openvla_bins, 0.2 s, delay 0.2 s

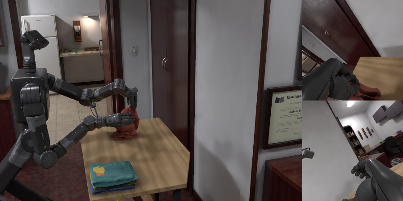R -137 94 1850, 72 -1 69, 68 -17 -71, 68, tips 15 5 124, 21 88 126, 4 88 125, -12 89 122, -27 89 109. L -111 37 2066, 12 88 46, -44 46 -77, 0, tips 16 -38 124, 22 -51 126, 4 -49 124, -13 -47 122, -28 -49 110. Base. Camera 834, -3 -95 -30

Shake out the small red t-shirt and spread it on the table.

128 128 128 128 128 128 179 128 128 128 128 128 128 128 128 128 128 128 128 128 128 128 127 125 127 129 130 129 0 128 128 128 128 128 128 128 128 128 128 128 128 128 128 128 128 128 128
